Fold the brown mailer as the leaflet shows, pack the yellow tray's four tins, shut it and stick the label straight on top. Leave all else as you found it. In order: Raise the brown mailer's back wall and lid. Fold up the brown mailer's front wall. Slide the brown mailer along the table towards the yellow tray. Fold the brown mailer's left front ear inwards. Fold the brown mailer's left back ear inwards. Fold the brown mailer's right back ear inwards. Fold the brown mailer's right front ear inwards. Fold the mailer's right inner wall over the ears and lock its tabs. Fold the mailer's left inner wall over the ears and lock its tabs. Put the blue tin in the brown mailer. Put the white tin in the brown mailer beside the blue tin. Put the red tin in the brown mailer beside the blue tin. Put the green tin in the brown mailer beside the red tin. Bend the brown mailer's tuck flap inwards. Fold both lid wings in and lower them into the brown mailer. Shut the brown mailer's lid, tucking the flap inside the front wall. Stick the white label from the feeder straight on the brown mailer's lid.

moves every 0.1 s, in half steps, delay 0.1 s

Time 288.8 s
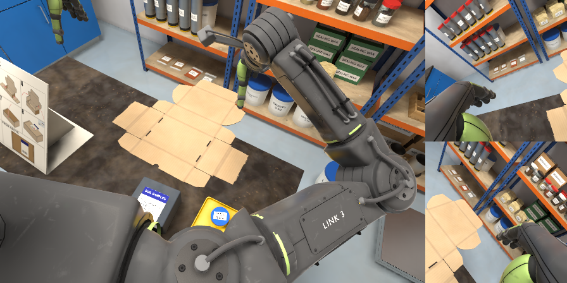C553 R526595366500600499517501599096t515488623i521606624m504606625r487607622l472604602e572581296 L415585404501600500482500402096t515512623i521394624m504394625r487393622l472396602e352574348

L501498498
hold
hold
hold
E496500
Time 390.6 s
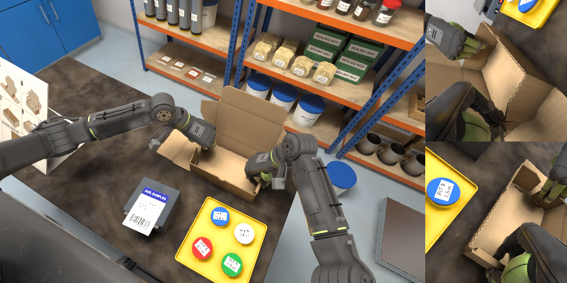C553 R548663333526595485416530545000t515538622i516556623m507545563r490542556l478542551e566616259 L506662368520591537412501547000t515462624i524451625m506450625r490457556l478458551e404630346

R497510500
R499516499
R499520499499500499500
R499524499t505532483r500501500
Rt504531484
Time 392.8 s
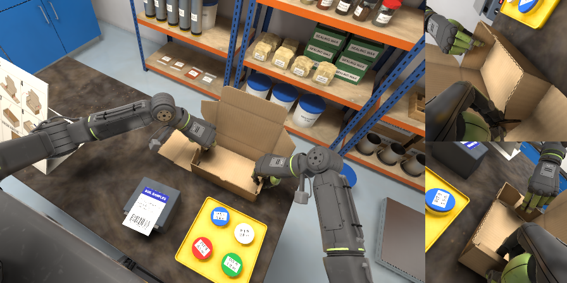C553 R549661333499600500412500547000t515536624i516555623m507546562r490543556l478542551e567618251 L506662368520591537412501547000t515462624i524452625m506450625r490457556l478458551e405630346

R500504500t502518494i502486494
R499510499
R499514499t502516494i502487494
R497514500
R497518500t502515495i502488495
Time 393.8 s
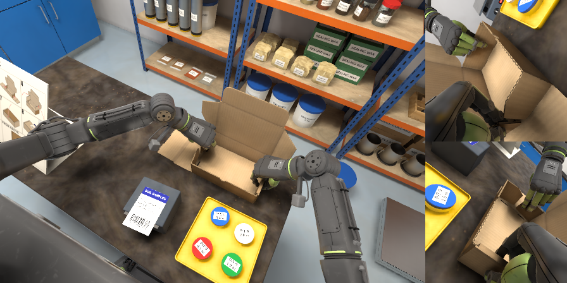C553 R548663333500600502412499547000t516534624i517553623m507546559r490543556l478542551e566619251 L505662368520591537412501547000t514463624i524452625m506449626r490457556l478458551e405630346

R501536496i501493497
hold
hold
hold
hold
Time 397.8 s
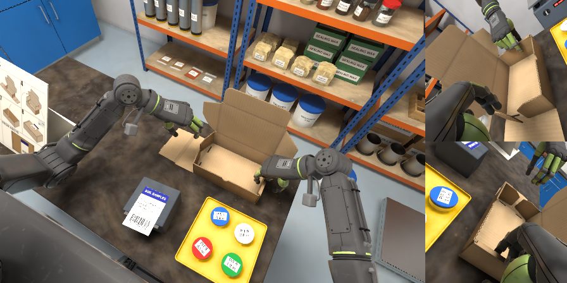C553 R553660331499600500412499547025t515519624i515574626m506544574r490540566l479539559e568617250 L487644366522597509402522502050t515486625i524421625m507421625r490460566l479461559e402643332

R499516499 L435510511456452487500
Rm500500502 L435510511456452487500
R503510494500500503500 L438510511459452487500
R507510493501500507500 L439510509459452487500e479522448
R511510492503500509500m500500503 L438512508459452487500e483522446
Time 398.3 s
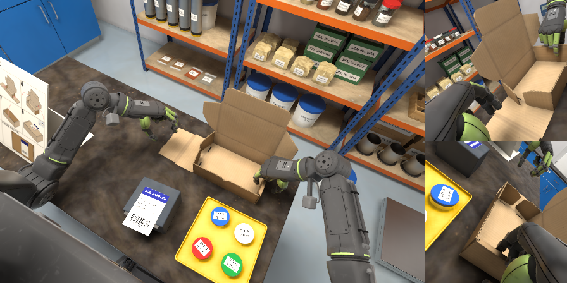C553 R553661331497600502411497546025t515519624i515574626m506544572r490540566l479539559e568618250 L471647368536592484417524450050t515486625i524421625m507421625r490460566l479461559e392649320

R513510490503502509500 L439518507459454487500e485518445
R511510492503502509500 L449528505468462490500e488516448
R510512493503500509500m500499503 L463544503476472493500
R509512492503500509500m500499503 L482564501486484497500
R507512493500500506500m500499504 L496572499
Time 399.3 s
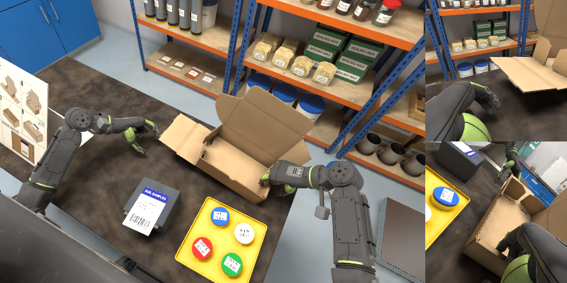C553 R556661329486599508413484546024t515519624i515574626m506542574r490540566l479539559e567619247 L458663369553580473442510419050t515486625i524421625m507421625r490460566l479461559e388655300

hold
Rm500501502
L501498501
hold
hold
hold
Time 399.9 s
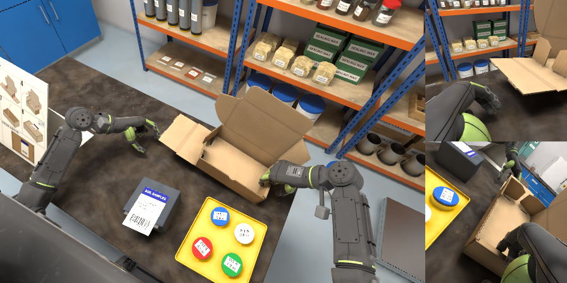C553 R556661330486599508413484546025t515519624i515574626m506543574r490540566l479539559e567619247 L459663369553580473442510419050t515486625i524421625m507421625r490460566l479461559e388655301

L517500492
L536500482e509502494
L544500476e500500497
Rm501501502 L540502478e503502497
L524502487
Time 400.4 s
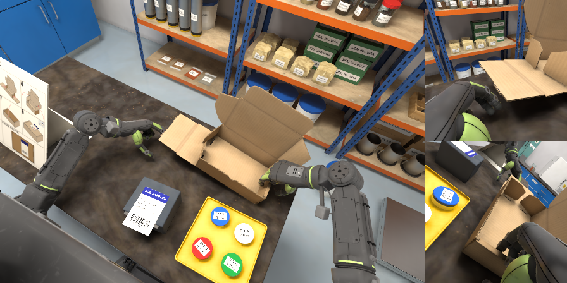C553 R556661329486599508413484546025t515519624i515574626m506543574r490540566l479539559e567619247 L467663365553580473442510419050t515486625i524421625m507421625r490460566l479461559e389655300

hold
Rm500500503
R497510500496500499500
R493508501494500494500
R490508504492500489500
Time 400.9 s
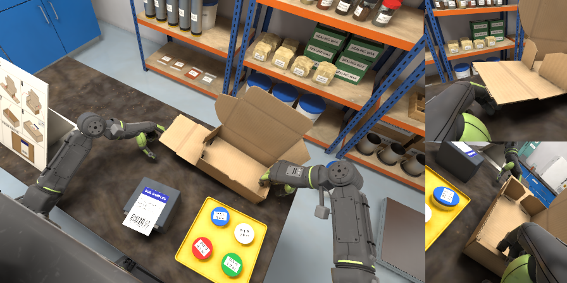C553 R556661329487599507413485546025t515519624i515574626m507544574r490540566l479539559e567619247 L468663365553580473442510419050t515486625i524421625m507421625r490460566l479461559e390655300

R487508504492500486500m499500503
R486508506490500487500 L500494500500502500500
R486508506492500489500 L506474500510510504500
R486510506492500489500 L511450500520520509500
R489512503m500501505 L518442499524526510500
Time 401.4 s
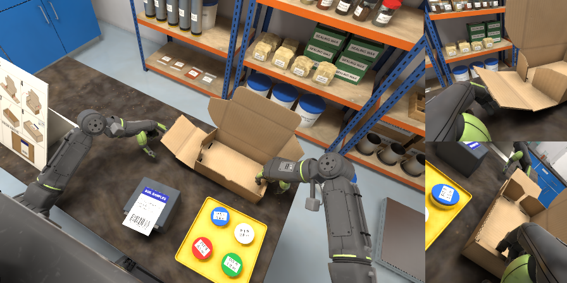C553 R553661331498600502412498547024t515519624i515574626m506542572r490540566l479539559e568618249 L469658365548584475436514424050t515486625i524421625m507421625r490460566l479461559e390654304

R489514500494500494500m500502505 L525446495524530513500
R493514499m500502506 L533452490525532514500
R494514497 L538454490525532514500
Rm500501501 L543458489524534513500
Rm500500498 L545464486520536511500
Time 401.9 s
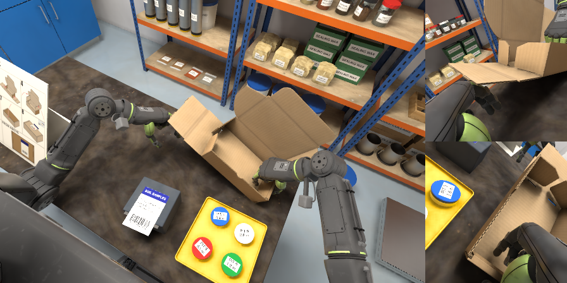C553 R552664331501600499412501547025t515519624i515574626m506544577r490540566l479539559e567618250 L478646363531594484416519450050t515486625i524421625m507421625r490460566l479461559e394649321

L548468483517538511500
Rm500500498 L551472483517538511500
Rt500501500 L557480483515538513500
Rm500500499 L558490485514538517500
L555494485514538517500
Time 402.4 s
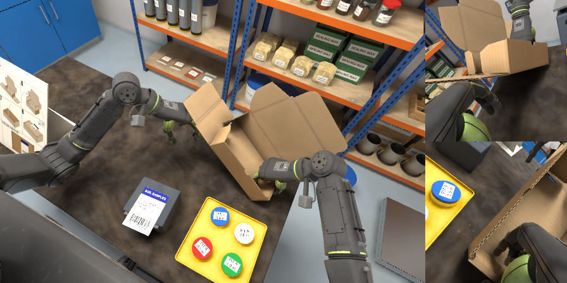C553 R552663331501600499412501547025t515519624i515574626m506544575r490540566l479539559e567618250 L490641359516598489403514482050t515486625i524421625m507421625r490460566l479461559e404642333

L548498486513538516500
L541508490510540516500e539454540
L537516495510540516500e529448544
L530522502508540511500e524452536
L523524503507540507500e527466521
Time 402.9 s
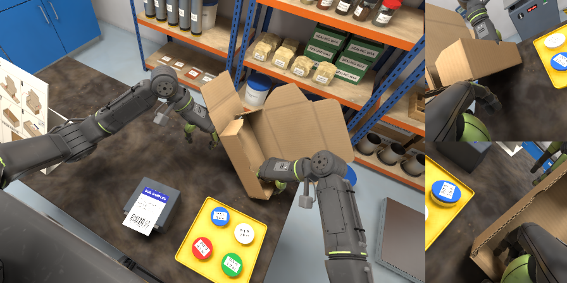C553 R552663331501600499412501547025t515520624i515574626m506544574r490540566l479539559e567618250 L503645357497600499403497524050t515486625i524421625m507421625r490460566l479461559e418628346

L514526503503538500500
L507530501500534494500
L497532500497522489500
L492532497496508487500
L494532494503500506500
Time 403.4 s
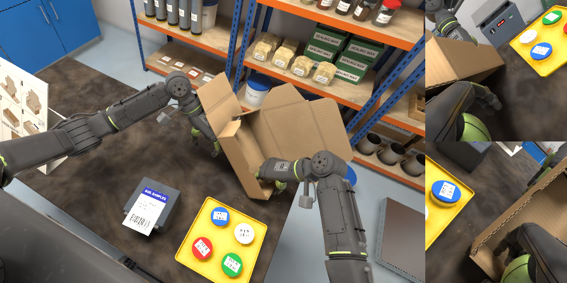C553 R553663331501600499412501547024t515520624i515574626m506544574r490540566l479539559e567618250 L505652358500600499411501546050t515486625i524421625m507421625r490460566l479461559e420627346

L501530493514498528500
L506524494521500538500
L506520497520500537500
L503512497514500523500
hold
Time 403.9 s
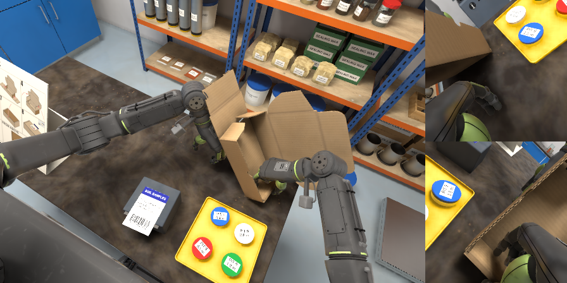C553 R553664331501600499412501547024t515520624i515574626m506544574r490540566l479539559e567618250 L506660357475596513415472545050t515486625i524421625m507421625r490460566l479461559e428623346

hold
L494496500
hold
hold
hold
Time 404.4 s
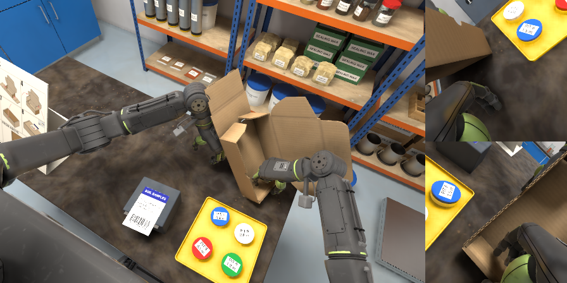C553 R552663331501600499412501547024t515520624i515574626m506544574r490540566l479539559e567618250 L505660358475596514415471544050t515486625i524421625m507421625r490460566l479461559e428623346

L497498497
hold
hold
hold
R500498494506506509500
R503500492513514518500
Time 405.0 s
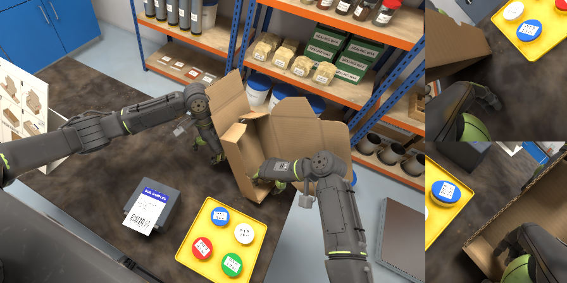C553 R552663331500600500412500547024t515520624i515574626m506544574r490540566l479539559e567618250 L505660357475596513415471544050t515486625i524421625m507421625r490460566l479461559e428623346

R503500489517518523500
R503500489517520523500 L497498497
R503500492517520523500
R503502492517518523500
R501502490517518523500
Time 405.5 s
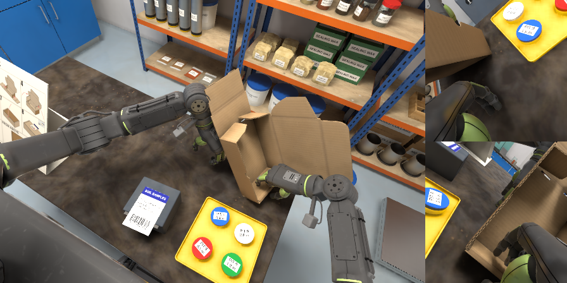C553 R553664329481597516424475560024t515520624i515574626m506544574r490540566l479539559e566622239 L505660357475596514415471544050t515486625i524421625m507421625r490460566l479461559e428623346

R503502489514518520500e492510463
R501500493510510513500 L499498499
hold
R497498500500500500500
hold
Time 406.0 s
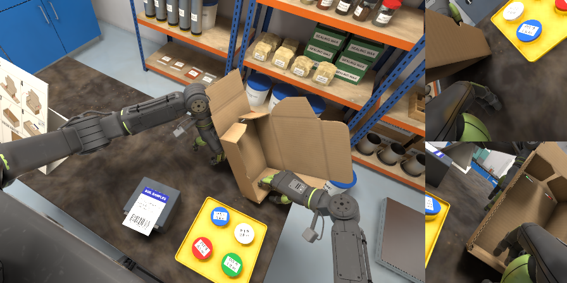C553 R554664328471592527434461564024t515520624i515574626m506544574r490540566l479539559e565625232 L505660357475596513415471544050t515486625i524421625m507421625r490460566l479461559e428623346

hold
R496498499503500503500t500505500i500494500
R494498500506500506500
R496500501507500507500i500494500
R496498501507500507500t500504500i500494500
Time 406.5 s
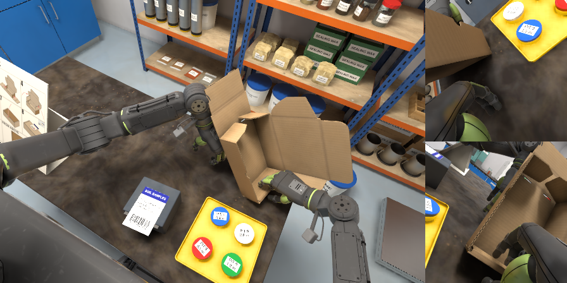C553 R553664329468590529435457562017t515524624i515569626m506544574r490540566l479539559e564626232 L505660357475596513415471544050t515486625i524421625m507421625r490460566l479461559e428623346

R494496503507500507500t500504500i500494500
R494496503507500507500t500504500i500494500
R493498501507500507500t500504500i500494500
R496498501507500507500t500504500i501494500
R496496501507500507500t500504500i501494500
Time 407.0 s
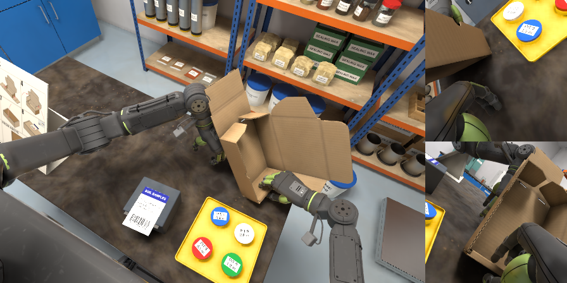C553 R552664330462585535438448559008t515529624i516560626m506544574r490540566l479539559e562628232 L505660357475596513415471544050t515486625i524421625m507421625r490460566l479461559e428623346

R496496501507500507500t500504500i501493500
Rt500505500i501493500
Rt500501500i500497499
Rt501515495i502484493m500500498r500500499l500500499
Rt503529487i505471484m500500497r500500497l501500497
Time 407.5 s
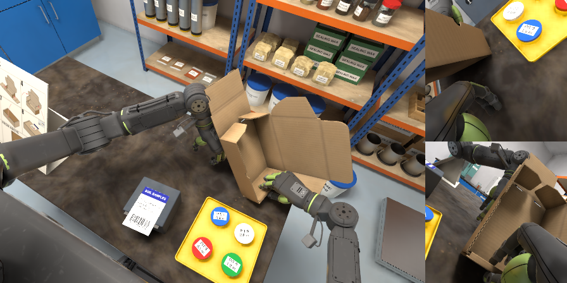C553 R552663330459583538440444558004t515531625i516556626m506544574r490540566l479539559e561630232 L505660357475596513415471544050t515486625i524421625m507421625r490460566l479461559e428623346

R497498500t505538480i508464477m500500497
Rt505536481i508465478m500500497r500500497l501501497
Rt504536481m500500497r500500497l501501497
Rt504536482m500500497
Rm500500497r500500497l500500498
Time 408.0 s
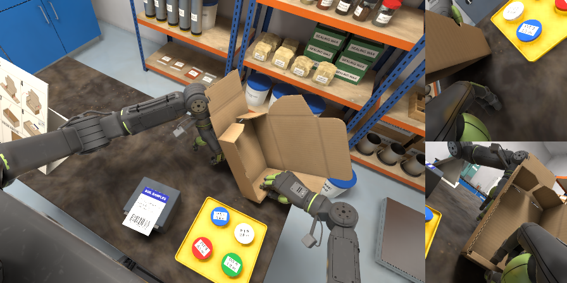C553 R552663330459583538440444557000t515534624i516554625m506544569r490540561l479540555e561630232 L505660357475596513415471544050t515486625i524421625m507421625r490460566l479461559e428623346

Ri508465478m500500497r500500497l500500498
Le509506492
Rm500500497r500501497l500501498 Le513516482
Le516518479
L499498499499500501500
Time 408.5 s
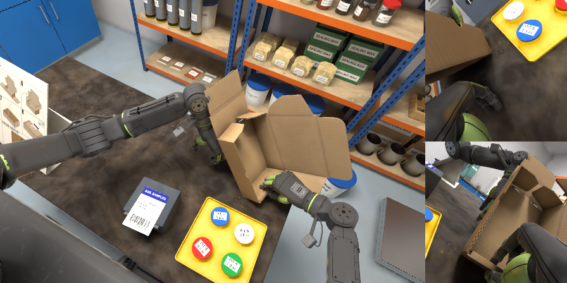C553 R552663330459583538441444557000t515534624i516554625m506544565r490541558l479540552e560630232 L505660357475596513415472544050t515486625i524421625m507421625r490460566l479461559e429625344

Rm500501498r499501499l500501499
L497498500
hold
Rr500502499
hold
L479498507499492496500
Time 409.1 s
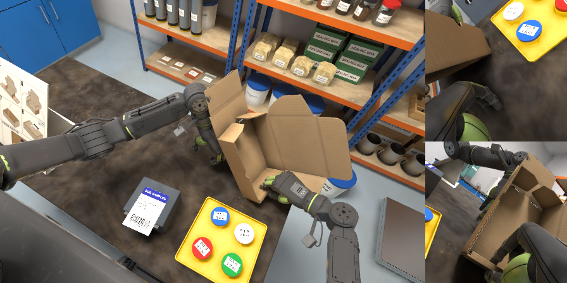C553 R552663330459583538441444557000t515534624i516554625m506545563r490543556l478542551e560630232 L505660357474596513415471544050t515486625i524421625m507421625r490460566l479461559e430626342

L449498517494482491500e438508519
L432498522490476490500e413502529
L435498522489476489500e418504519
L443498519487470487500
L446498519486464486500
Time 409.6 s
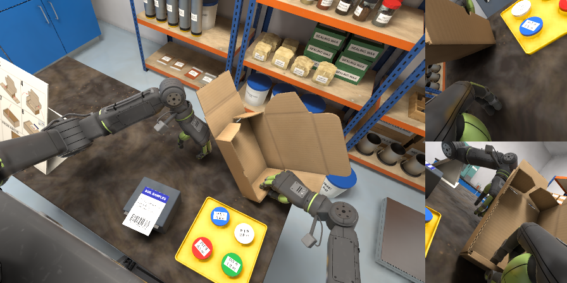C553 R552663330459583538440444557000t515534624i516553625m506545563r490543556l478542551e561630232 L492660362481598502406481530050t515486625i524421625m507421625r490460566l479461559e414628346

L446500519482460484500
L445502521480456483500
R499498499499498496500 L448504518482454481500
R500496500496496493500 L452504517482454481500
R501494499492494491500 L456502515480454480500
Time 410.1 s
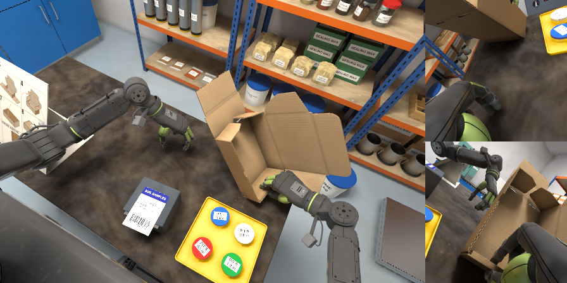C553 R552663330460584537439446557000t515535624i516554625m506545563r490543556l478542551e561629233 L478661366503598479401500488050t515486625i524421625m507421625r490460566l479461559e392636339

R503494500490494490500 L457502517480454480500
R503494500492492489500 L456504515480454483500
R503492500493492490500 L456504515480456483500
R501494499493494490500 L457504514482456481500
R500494500493494490500 L456504512482454481500
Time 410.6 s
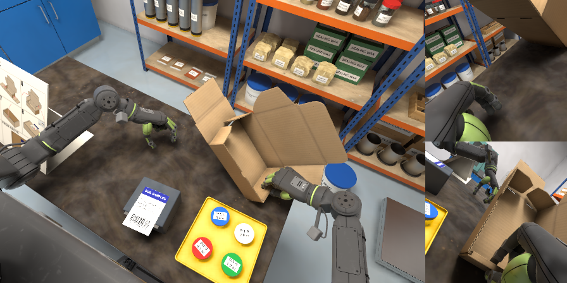C553 R553662330465589529431454557000t515535624i516553625m506545563r490543556l478542551e563626236 L469661370528591469413510451050t515486625i524421625m507421625r490460566l479461559e380641329

R500494500493494490500 L456504512482454481500
R500492500493494490500 L457504511482454481500e474522439
R500494500493492490500 L469502508486466486500e486518452
R500494500493492490500 L486500503
R500494500493494490500
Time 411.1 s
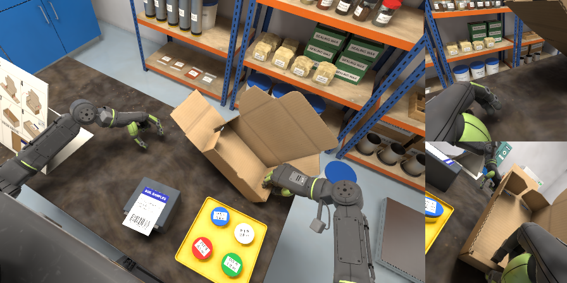C553 R553661330471594521424465555000t514535623i516554625m506545563r490543556l478542551e565623239 L460662373552580471439511421050t515486625i524421625m507421625r490460566l479461559e371646314

R500496500493494490500
R500496500493492490500 L500500497500500500500
R499494499494492491500
R499496499494494491500t507534482 L499498499
R499496499494494489500
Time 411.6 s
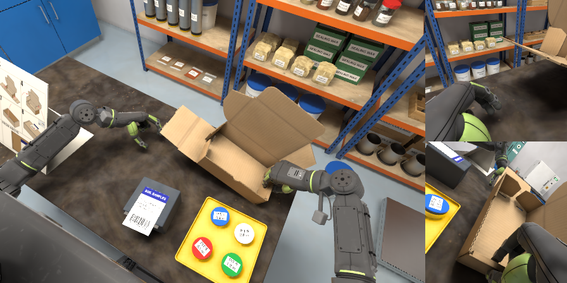C553 R554660330478597513418475552000t514536623i516554625m506545563r490543556l478542551e567621243 L460662373552580471439511421050t515486625i524421625m507421625r490460566l479461559e371646314

R497498500496494493500
R499498499
Rt507532484
hold
hold
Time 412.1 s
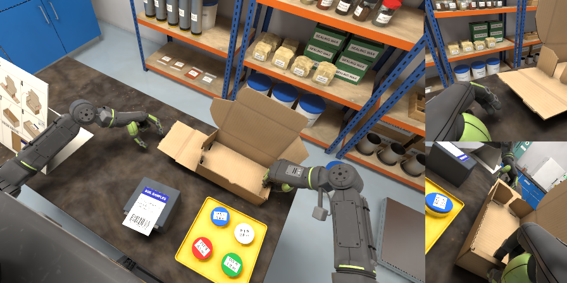C553 R554660330482598510416479550000t514538622i516555626m506545563r490543556l478542551e567620244 L460662374552580471439511421050t515486625i524421625m507421625r490460566l479461559e371646314

hold
L507504476500494500500
L516510456500486500500
L523508452500486500500
L524502459500492500500
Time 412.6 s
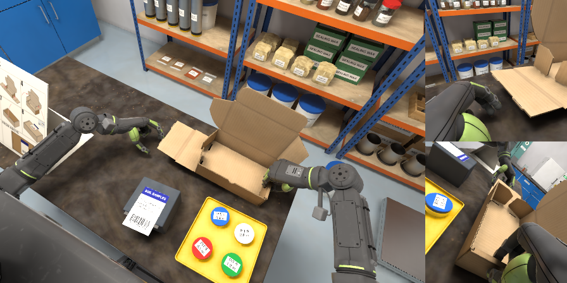C553 R554659330482598510416479550000t514538622i516555626m506545563r490543556l478542551e567620244 L463664367554580475445511417050t515486625i524421625m507421625r490460566l479461559e372648307

L527500465
L524500470
Rt507531485i508463477 L516498482500500500500
hold
hold
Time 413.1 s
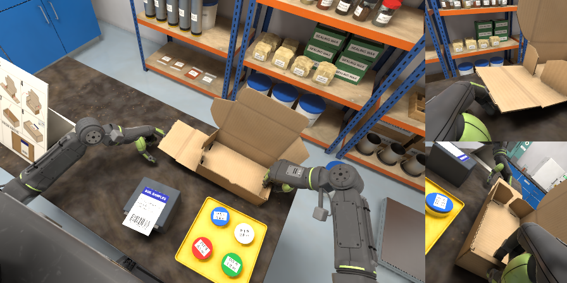C553 R554660330482598510416479550000t515537622i516555626m506545563r490543556l478542551e567620244 L468664361555580475446511416050t515486625i524421625m507421625r490460566l479461559e375651304

Ri508462476
R497500500500498497500t505524490i506470484
R497500500499490496500t502508497i502489496
R499498501497482494500t500499500i500501500
R497498503496486493500t500497500i500503500
R497498500497494494500t499495500i499504499
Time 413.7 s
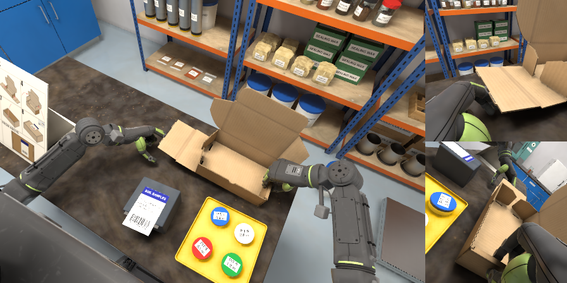C553 R554660330484598508412482544000t515537622i517557626m506545563r490543556l478542551e567619247 L468664361555580475446511416050t515486625i524421625m507421625r490460566l479461559e375651304

R496498499499498496500t500482501i499518499m500498503r500498504l500499504 Li500500501
R497496497497500494500t501467501i499530499m500499503r500499503l500499503
R497494500497500494500t501465501i499535499m500499507r500498507l501498506
R499494501497500494500t500478500i500523500m500500506r500499504l500500503
R497496500497500494500i500511500m500500506r500500504l500500503 Li500500499
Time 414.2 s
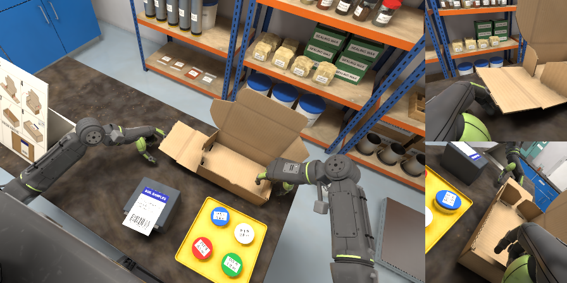C553 R554660330489599504410488542043t515507624i515585625m506544567r490542560l478540554e568618249 L468664361554580475446511416050t515486625i524421626m507421625r490460566l479461559e375651304

R497498500497500494500m500500505r500500502l500500502
R494502500499500496500r500500502
R490504501499500496500r500500502
R490506501497500494500r500500502l500500501
R491506503499500493500r500499501
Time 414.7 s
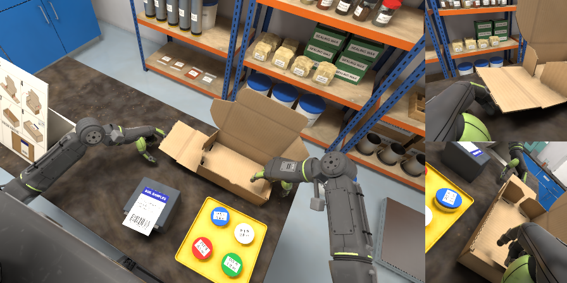C553 R553660330493600502410493542057t515498624i515596625m506543574r490541564l478540558e568618250 L468664361554580475446511416050t515486625i524421625m507421625r490460566l479461559e375651304

R490506504499500493500r500499501
R489508503497500494500
R490508501499500496500l501499501
R491506503499500496500
R491506503497500494500
